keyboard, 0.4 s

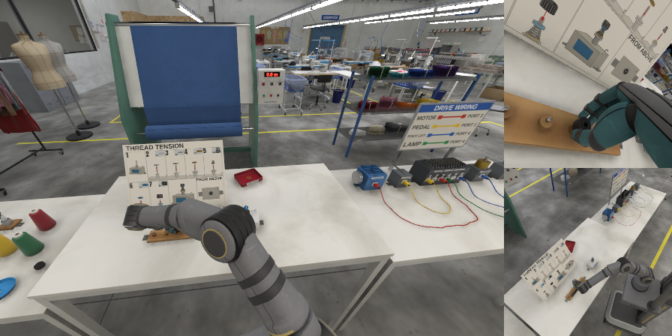R -290 598 456, 0 100 0, 37 0 93, 15, tips 13 26 104, 17 54 105, 3 54 105. Base. Camera 636, 0 57 82, 100 0 0

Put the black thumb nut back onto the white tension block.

> d17 r28 w3 q2 x15 index 0 -1 -1
